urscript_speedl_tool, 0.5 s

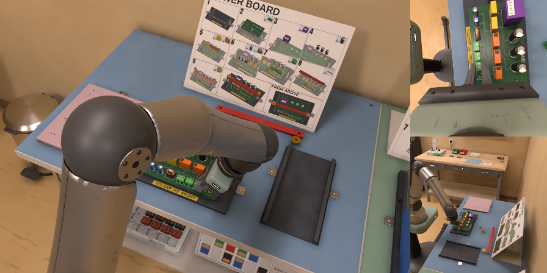R 32 728 476, -45 88 15, 39 4 92, 12. Base. Camera 760, 4 76 65, 100 -6 0

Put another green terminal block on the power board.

speedl(in_tool([-0.002, 0.001, 0.005, 0.00, 0.00, 0.00]), a=5)
rq_move(255)
set_base([0.000, 0.000, 0.000])
